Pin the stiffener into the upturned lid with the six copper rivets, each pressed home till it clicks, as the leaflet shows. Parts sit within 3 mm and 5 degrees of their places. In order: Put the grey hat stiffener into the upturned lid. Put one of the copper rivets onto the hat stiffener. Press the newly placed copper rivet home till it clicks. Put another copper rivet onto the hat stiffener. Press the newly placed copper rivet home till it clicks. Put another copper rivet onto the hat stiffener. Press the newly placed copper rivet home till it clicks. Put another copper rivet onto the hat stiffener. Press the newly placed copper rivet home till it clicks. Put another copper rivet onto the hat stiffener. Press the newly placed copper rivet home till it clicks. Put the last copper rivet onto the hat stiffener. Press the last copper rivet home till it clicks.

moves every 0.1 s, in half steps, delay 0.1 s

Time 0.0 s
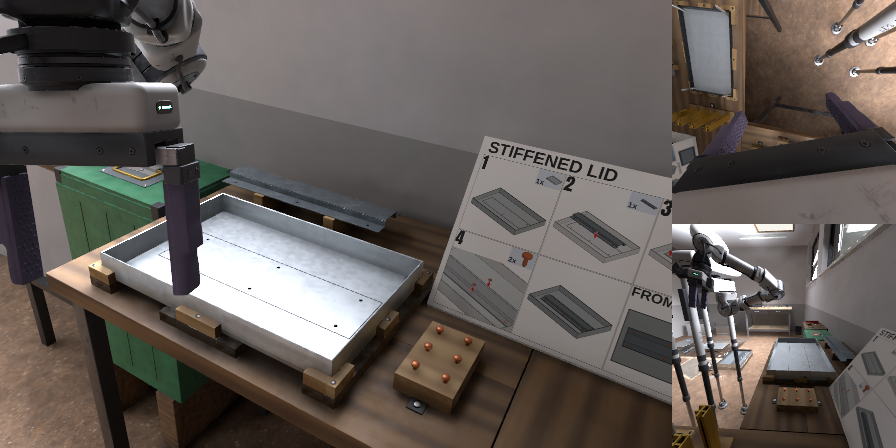C528 R462554328506597477403510520110e447534423

hold
B502497500
B507490500
B513480500
B519471500
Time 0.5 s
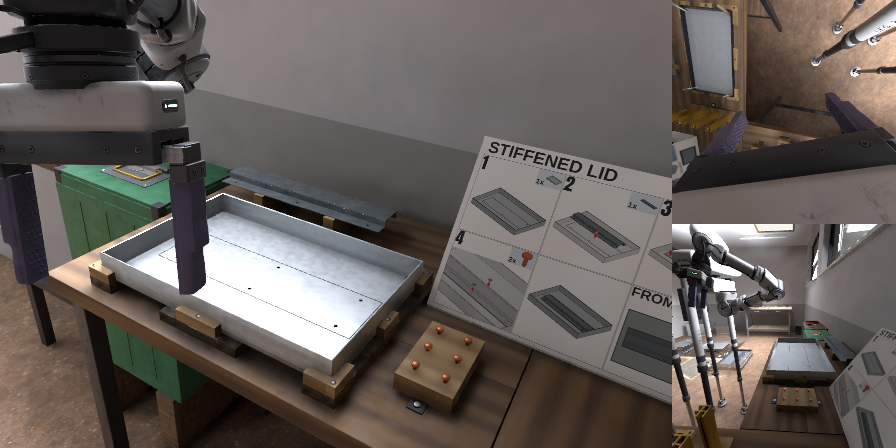C528 R464554328506597476403511520110e448534423

B523465500
B524463500
B523466500
B518473499
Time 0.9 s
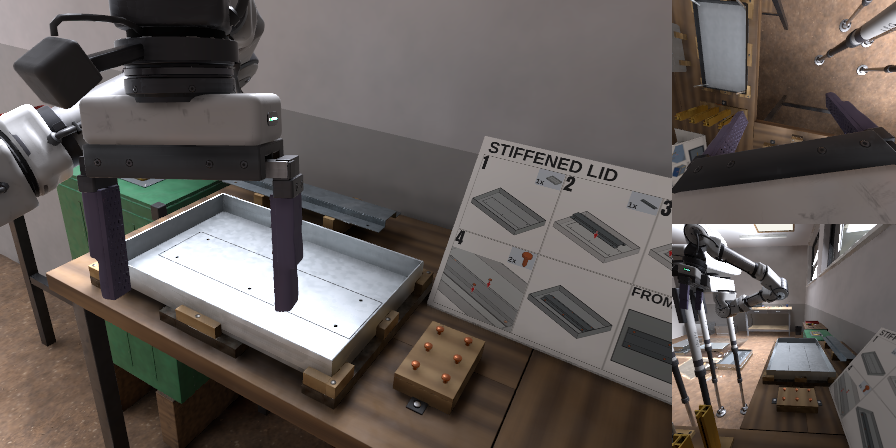C528 R481554324506597477403511520110e463534420

B512482499
hold
hold
hold
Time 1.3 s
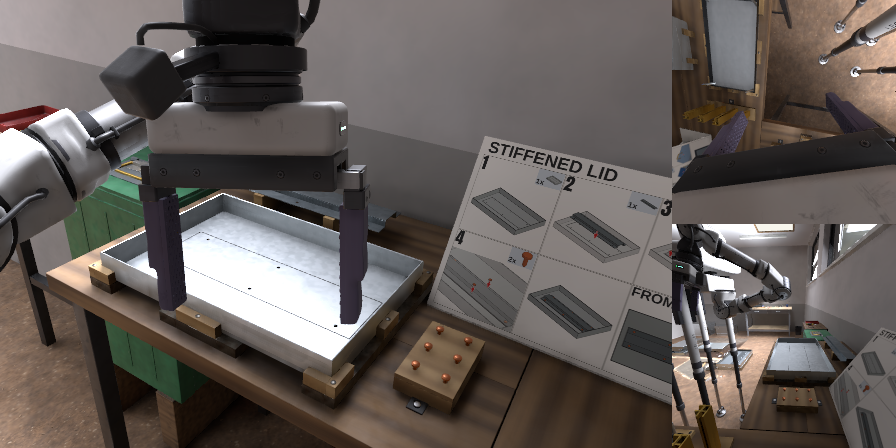C528 R489554323505597477403510521110e473534417

hold
hold
hold
hold
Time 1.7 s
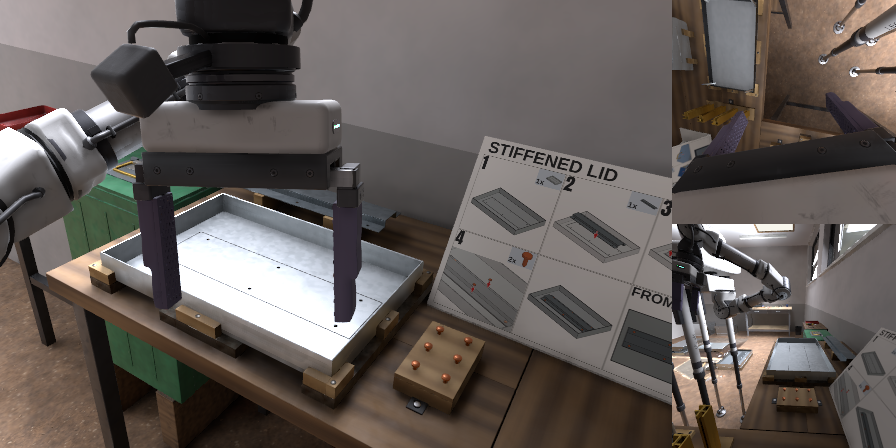C528 R488554323506597477403510520110e473534418

R503506520501486498500
R507512543501470496497
R510518570500454496500
R511522585500444494495
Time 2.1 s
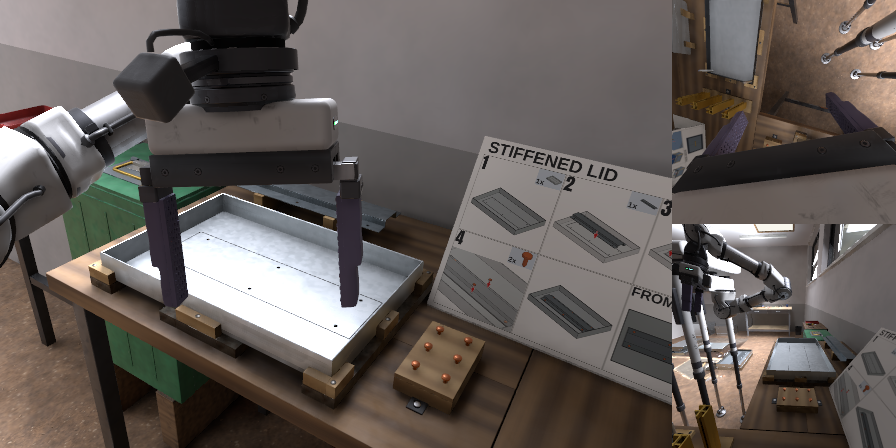C528 R489556328510597478401512508110e469534421

R512526594500438494500
R511528596503438493500
R511526596503438493500
R513526597502438494496
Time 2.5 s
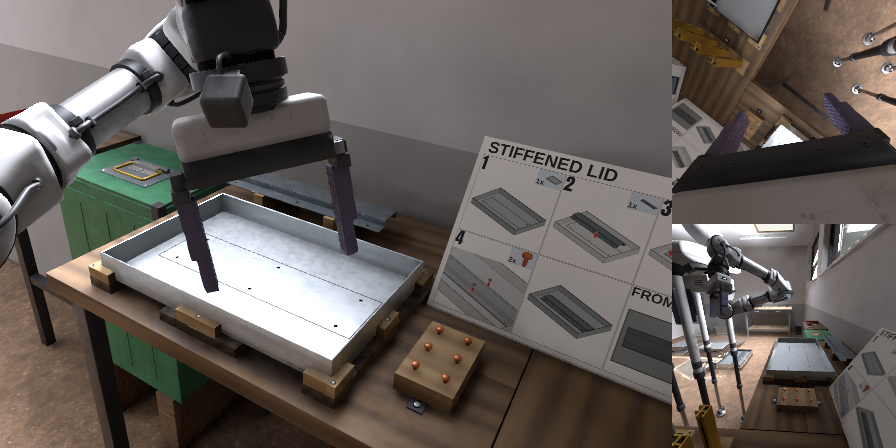C528 R491561347523596486407517467105e452536433

R512526599500438494500e412512535
R510526598501438492500e415510528
R509526597503436493500e421506522
R509526597502436494496
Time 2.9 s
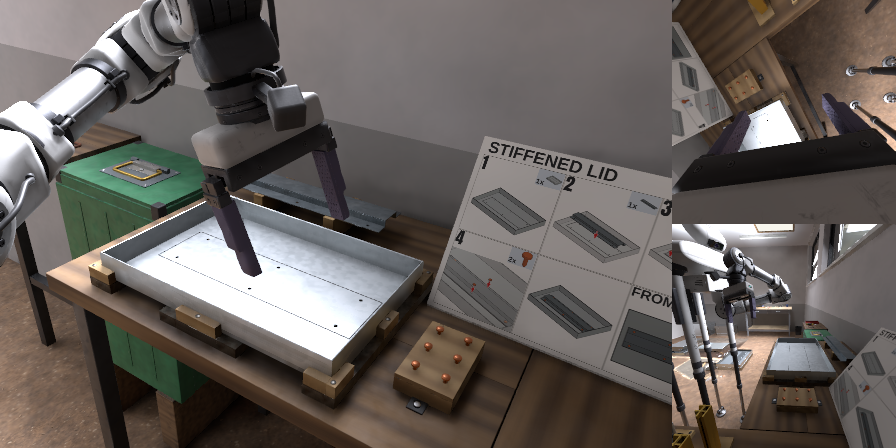C528 R493566366531595498431521431101e434538441

R509526597498438495500
R509526597496438494500
R507528596492438493500
R507528595490438492496
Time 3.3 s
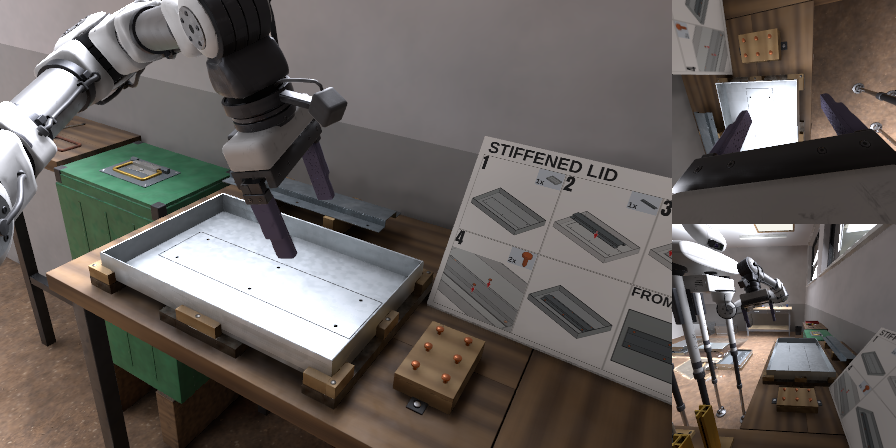C528 R494572386533594511468522408097e419539444

R509528595488440491500
R509526597488440493500
R507526596488438493500
R505526596488438493496
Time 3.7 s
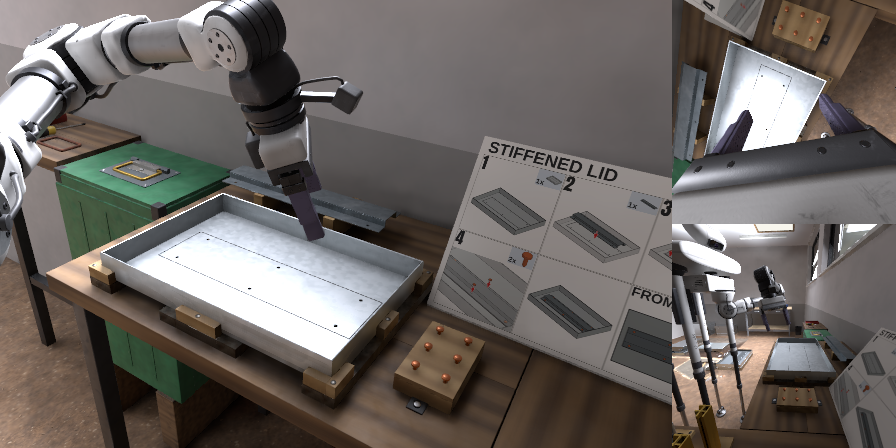C528 R496577402532593516505515401093e407544445

R506528594488440491500e470524500
R507528595488440491500e476528502
R507528595488438493500
R506528594488438493496
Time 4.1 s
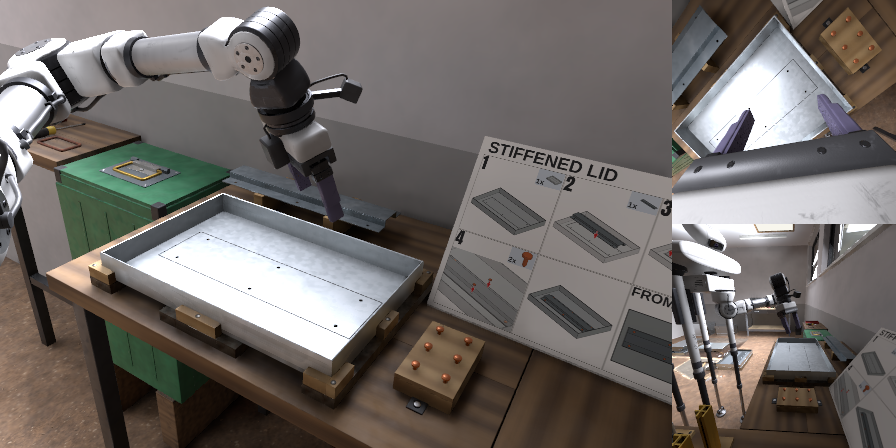C528 R497583424529593521551503414089e400548445

R506528594489438494500
R506528594493438495500
R505528596496438499500
R504528593500438500496
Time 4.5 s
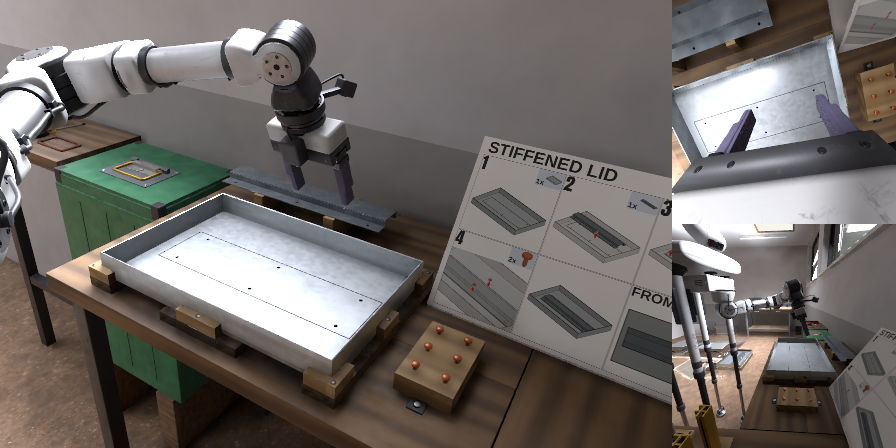C528 R498588443522594525583496444085e399551445

R502526592502438501500
R502526592502438501500
R502526592501438503500
R502526592501438503495
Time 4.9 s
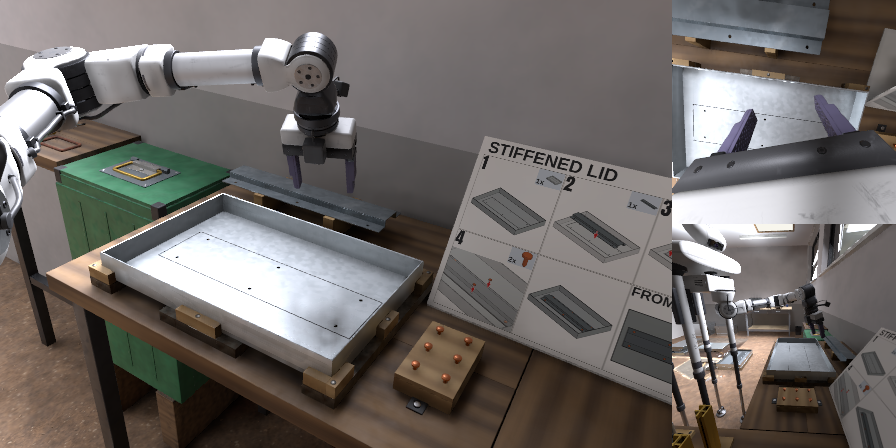C528 R498594462508594532599496485081e404551446

R502526591501438503500
R502526591501436503500
R503528589501436503500
R503528589501438503496
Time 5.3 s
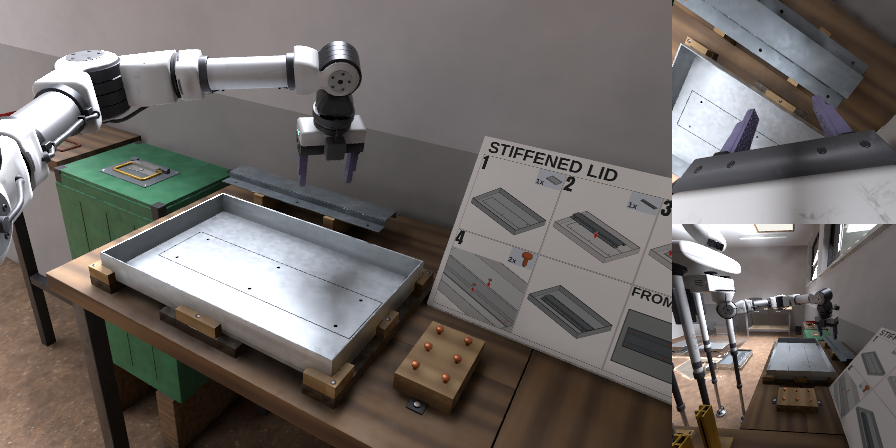C528 R498599480492594532596499529076e414551446

R503528589502438501500
R502526586502438501500
R503524582501440503500
R505522577501446503500
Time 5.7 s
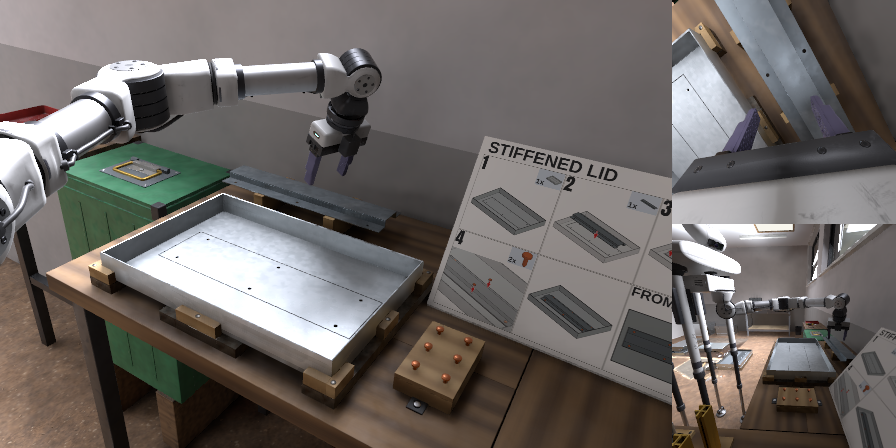C528 R499604498478594525575500567072e429554445

R504518557502458501500
R503512537502472501497
R502506518500488500497
R502502507500496500497
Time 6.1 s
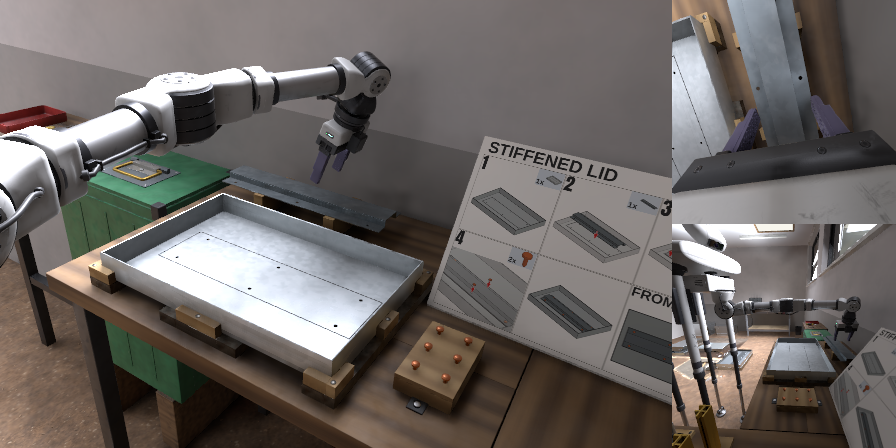C528 R499608509471594518554500584072e447556439

R502500501501500498497
hold
hold
hold
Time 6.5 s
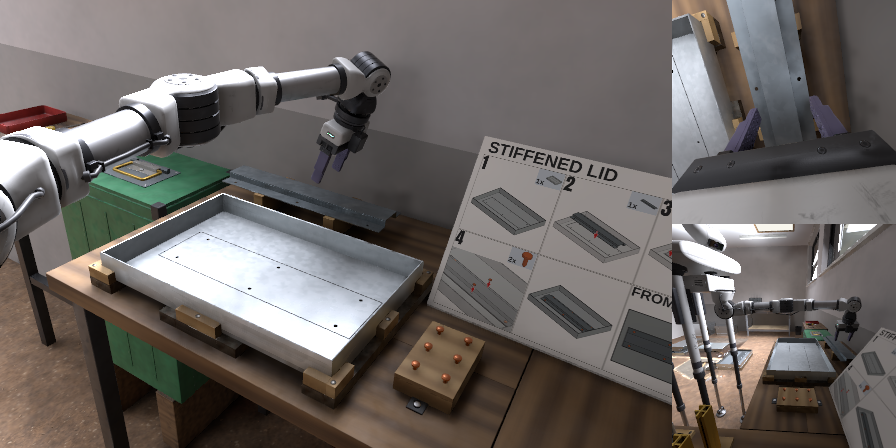C528 R499608509472594518554500584069e449556439

R500500500
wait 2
R487518501
R476538502499500502497
R468550505
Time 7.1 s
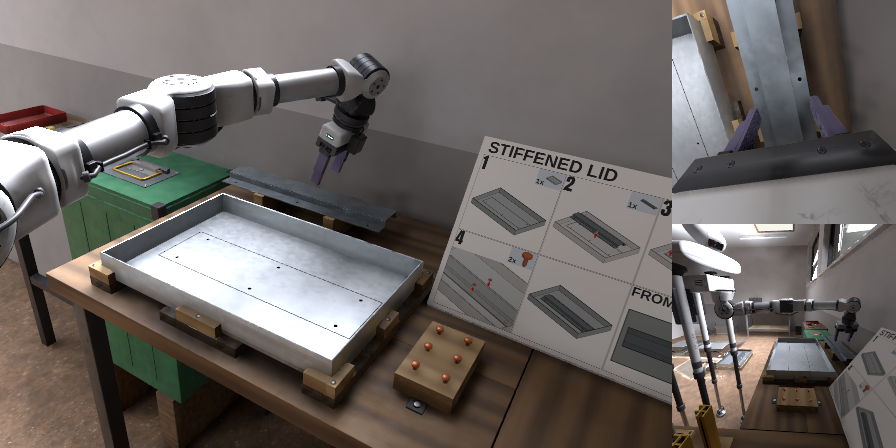C528 R498610509471594518554500584069e448557439

R476548506500500500500
R480542508
R485536505
R490522503500500500494
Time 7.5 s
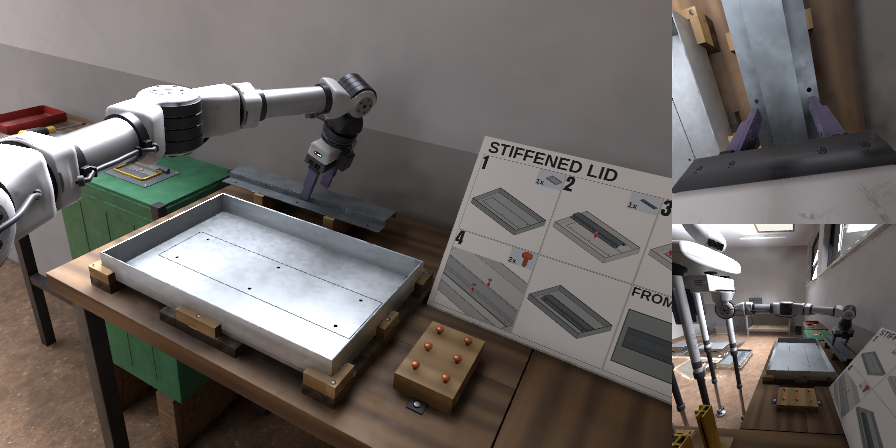C528 R493619510471594518553500585066e442561442

hold
R502500501
R500500500500500500460
R500500500500500500460
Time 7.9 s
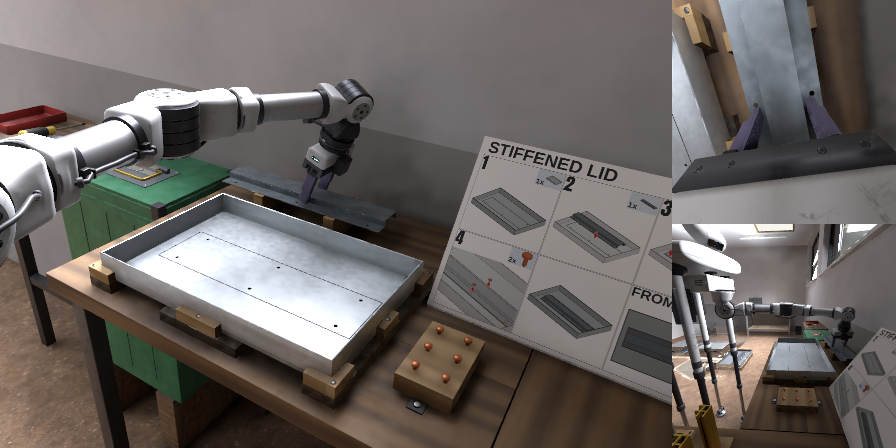C528 R492621511471594518553500585053e441563442

R500500500500500500460
R500500500500500500490
R500500500500500500490
R500500500500500500490
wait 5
R499476497
R495456492
R478450466
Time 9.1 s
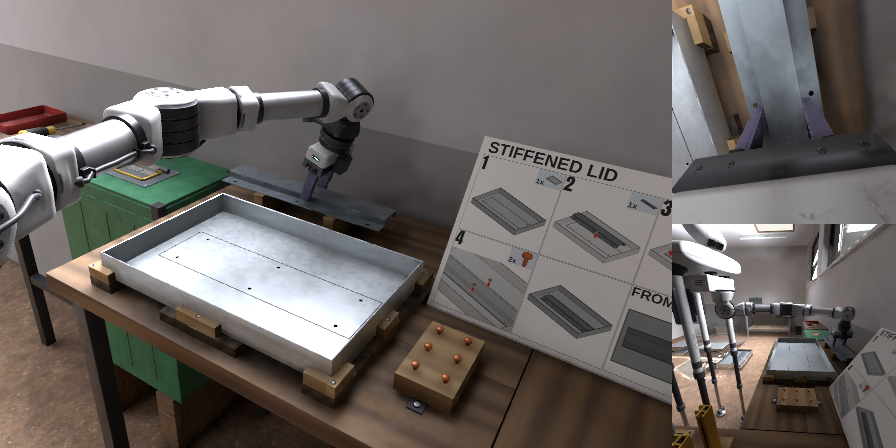C528 R492620510471594518554500584050e440562442

R458464435
R445480418
R441488412e393480513
R443496406e401458503
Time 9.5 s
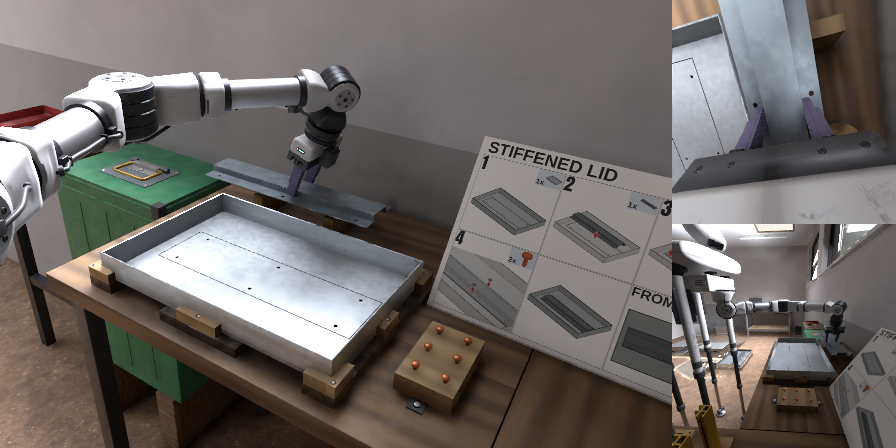C528 R484613498471594519554499584050e424558446

R449500402e417460499
R471498400498502499500e448456496
R498500397e474462495
R524498396e510470497
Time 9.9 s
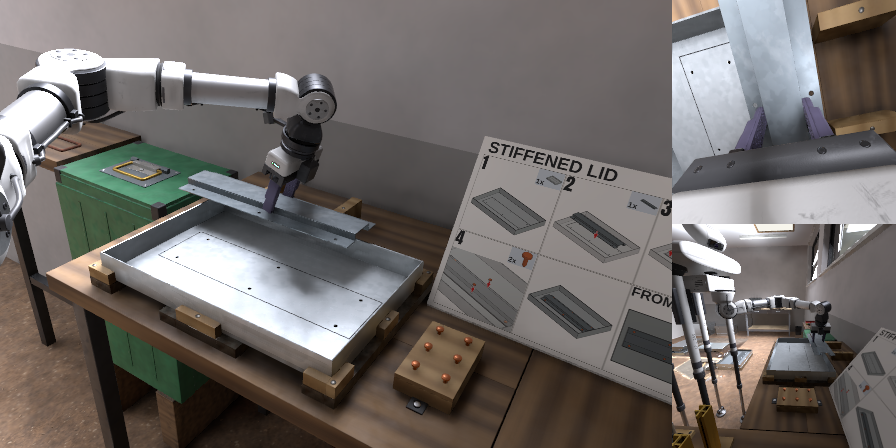C528 R476613478472594519554500584050e407551446

R538500397
R537510407
R524522417
R503538435
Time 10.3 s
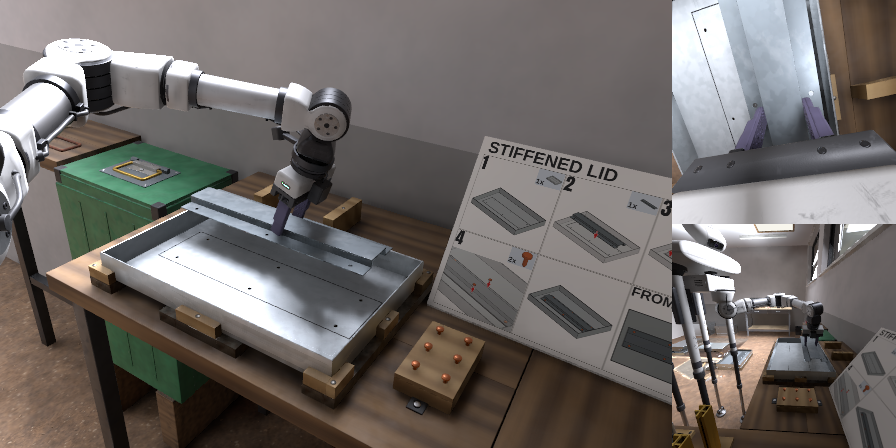C528 R483614459471594519554500584050e410548446

R488548451
R481548465
R484538475
R490518486
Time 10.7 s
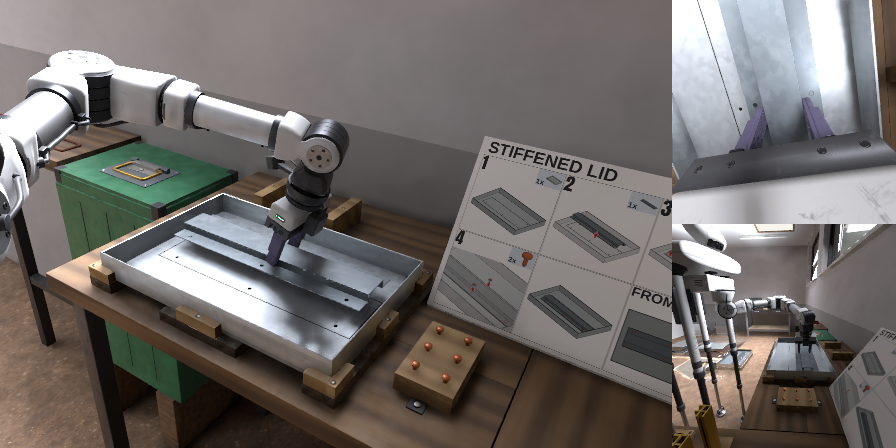C528 R481623449471594518554500584050e410552446

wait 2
R500498500
hold
R496500492
R490504481502498501500
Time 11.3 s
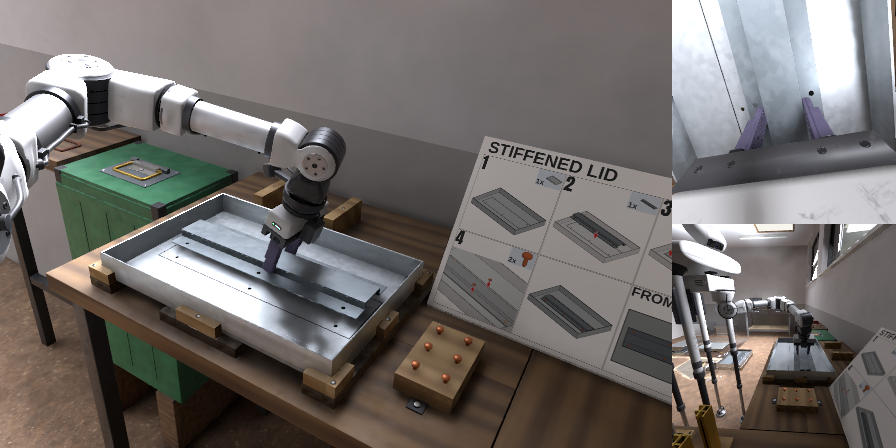C528 R480625448471594518554500584050e409553446

R485508471
R485508471500498500500
R489506479
R493504489
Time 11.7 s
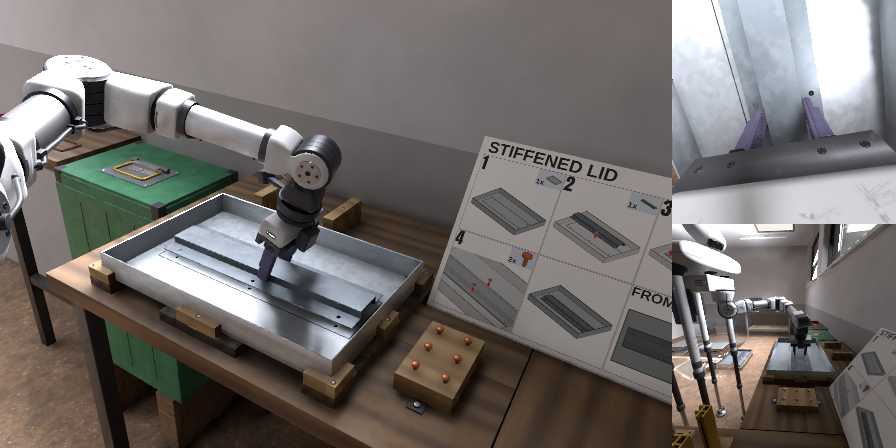C528 R477627444471594519553500585050e408554446

R497504497
R500506500
R500506500500500500510
hold
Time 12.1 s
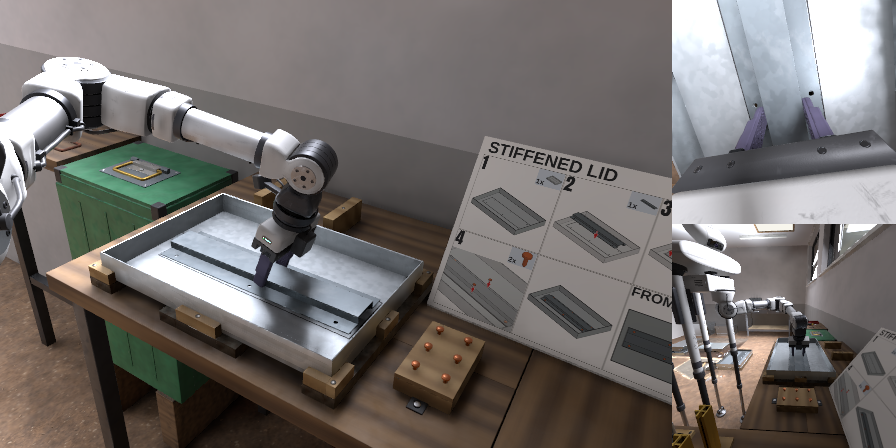C528 R476628442471594518553500585050e407554446

hold
hold
hold
hold
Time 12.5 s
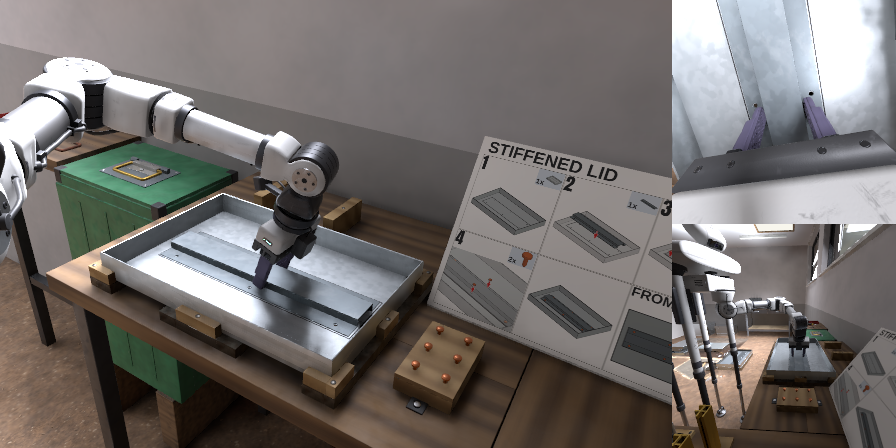C528 R477628442471594518553500585060e408555446

hold
hold
R500490500
R500478500
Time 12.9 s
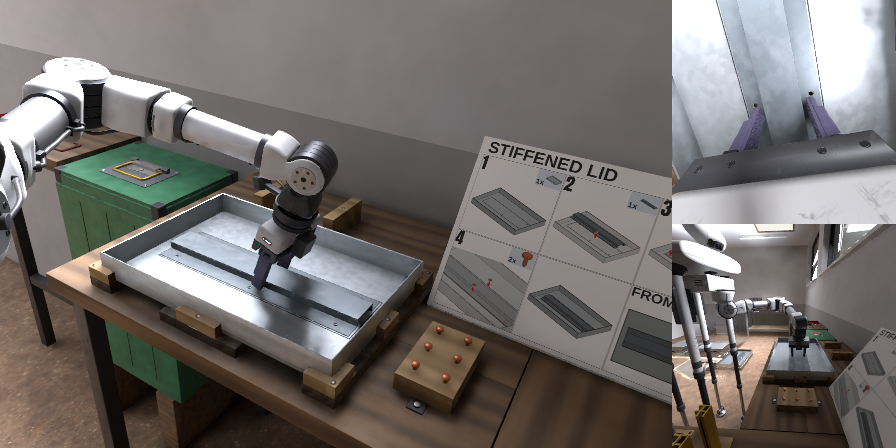C528 R477628442471594518553500585060e408555446

R500460500
R503452497500502500495
R519462484500516500500
R535482468500530500489
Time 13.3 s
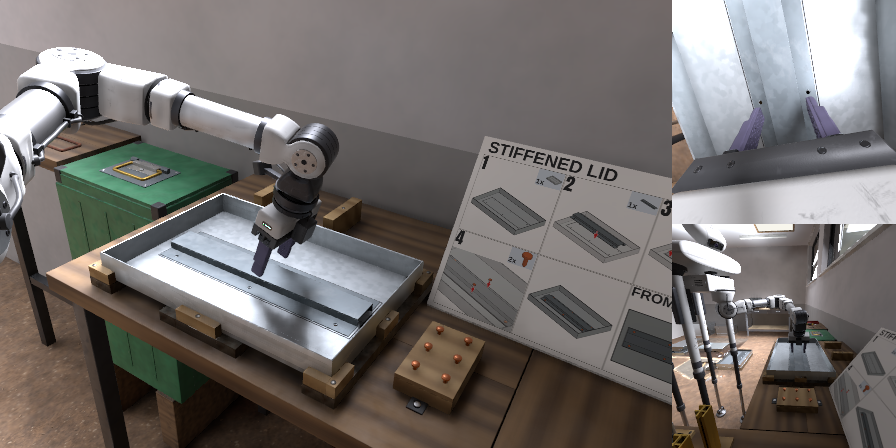C528 R477620442471594519554500584058e407551446

R545494455500538500500
R547494454500540500494
R547494454500540500500e550502497
R547494454500540500494
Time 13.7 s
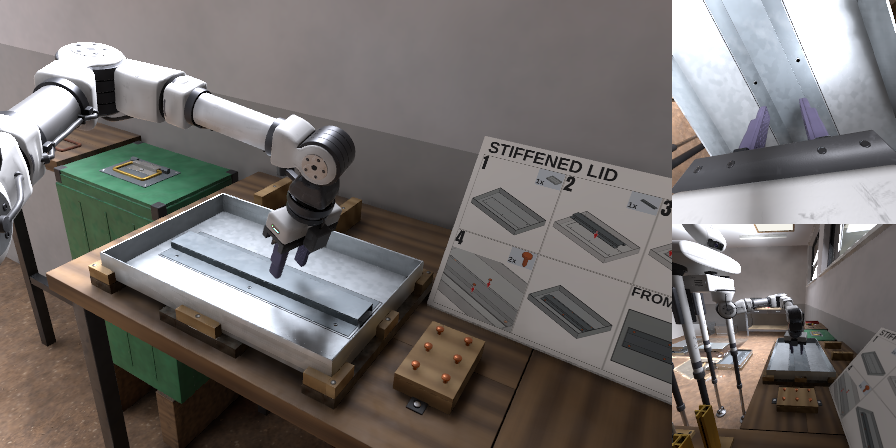C528 R486619434477594525574500567043e414549446

R548494452500540500500
R548494452500540500495
R550494452500540500500
R549494454500540500494
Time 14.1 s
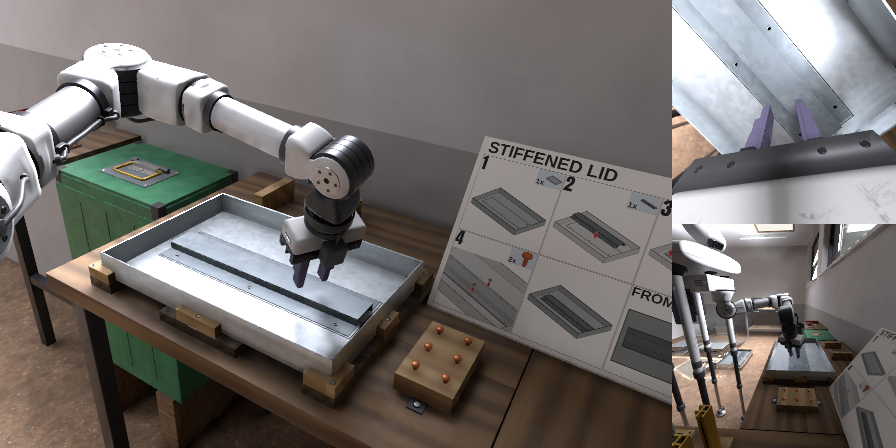C528 R495618424485594531590500544032e424549445

R547494454500540500500
R548494452500540500495
R548494452500540500500
R548496452500540500500
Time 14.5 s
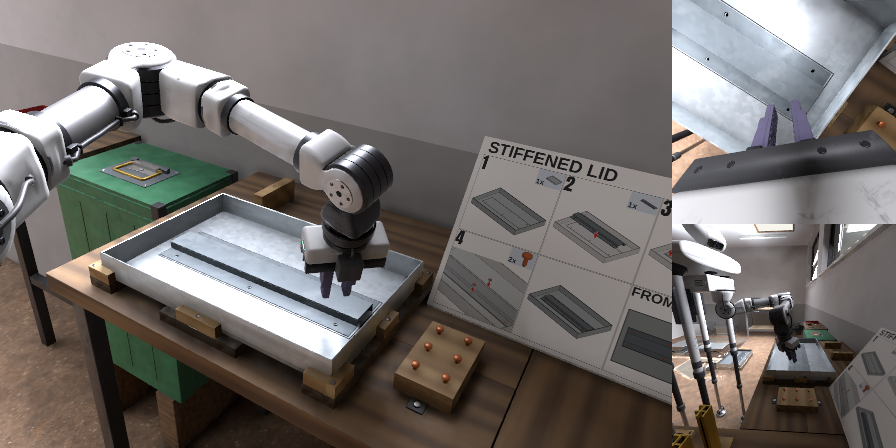C528 R505616415494594534598500517021e434548443

R548498452500540500500
R548500452500540500500
R549500450500540500500
R548502452500540500500
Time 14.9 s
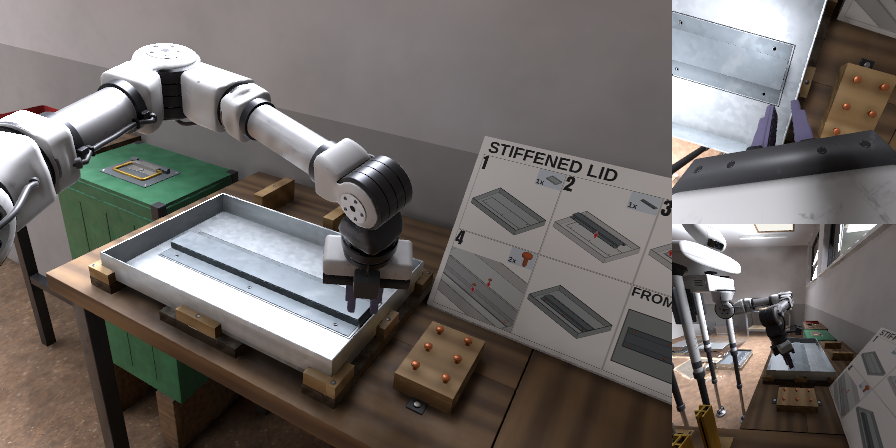C528 R515616405503594534599500489021e443547440

R548504452498540499500
R546510451498540499500
R546514451500540500500
R543520454500538500500
